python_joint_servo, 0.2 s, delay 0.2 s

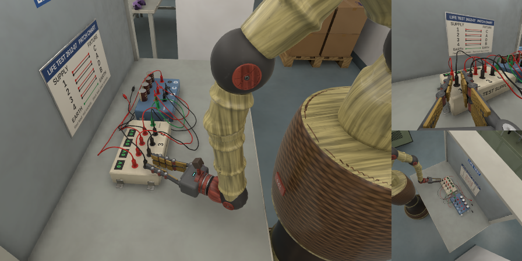R joints 5 49 82 58 -152 95 5, 547 -172 95, 84 -54 -7, -54 -84 0, 22. Torso joints 412. Base. Camera 459 359 730, -7 -73 -68, -100 9 0
arm.servo_j([0.080, 0.856, 1.437, 1.016, -2.648, 1.653, 0.081])
arm.gripper.move(0.022)
torso.move(0.412)
base.move(0.000, 0.000, 0.000)

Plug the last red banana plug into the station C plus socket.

arm.servo_j([-0.093, 0.742, 1.434, 1.093, -2.280, 1.578, 0.134])
